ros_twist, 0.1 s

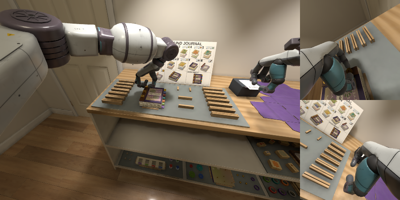R 741 -352 172, 0 0 -100, 100 -1 0, 16, tips 24 33 133, 26 84 136, 9 54 93. L 836 146 58, 1 -5 -100, 15 -99 5, 6, tips 24 -38 134, 26 -77 136, 9 -54 93. Base. Camera 265 16 414, 78 15 -61, 18 -98 0

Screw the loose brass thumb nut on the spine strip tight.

right_twist: {linear: {x: 0.000, y: 0.000, z: 0.000}, angular: {x: 0.00, y: 0.00, z: 0.00}}
right_gripper: {position: 0.016}
right_thumb: {thumb_x: 0.000, thumb_y: 0.000, thumb_z: 0.000}
right_index: {index_x: 0.000, index_y: 0.000, index_z: 0.000}
right_middle: {middle_x: 0.000, middle_y: 0.000, middle_z: 0.000}
left_twist: {linear: {x: 0.000, y: 0.000, z: 0.000}, angular: {x: 0.00, y: 0.00, z: 0.00}}
left_gripper: {position: 0.003}
left_thumb: {thumb_x: 0.000, thumb_y: 0.046, thumb_z: 0.001}
left_index: {index_x: -0.005, index_y: 0.021, index_z: 0.000}
left_middle: {middle_x: 0.000, middle_y: 0.000, middle_z: 0.000}
cmd_vel: {linear: {x: 0.000, y: 0.000}, angular: {z: 0.00}}
